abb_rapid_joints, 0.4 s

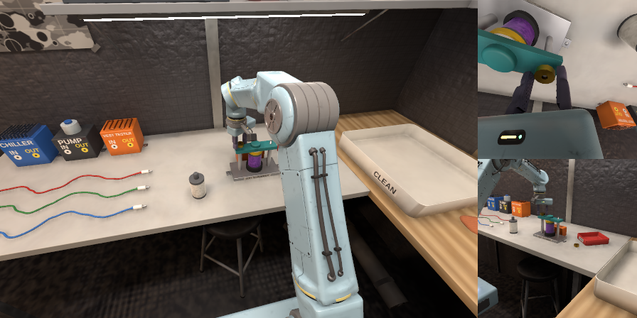R joints 1 32 9 80 -28 81 -48, 621 45 986, 0 1 -100, -54 84 1, 38. Torso joints 428. Base. Head -12 40. Camera 23 167 1426, 75 -16 -64, -21 -98 0
MoveAbsJ [1.1,32.2,8.8,79.9,-27.6,80.7,-47.5], vmax, fine, tool0;
g_MoveTo 37.8;
Set_torso [428.2];
Set_base [0.0,0.0,0.0];
Set_head [-12.3,39.6];

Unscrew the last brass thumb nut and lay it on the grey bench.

MoveAbsJ [-6.4,34.4,-3.3,75.5,-21.6,83.2,-2.2], vmax, fine, tool0;
Set_head [-12.4,39.6];
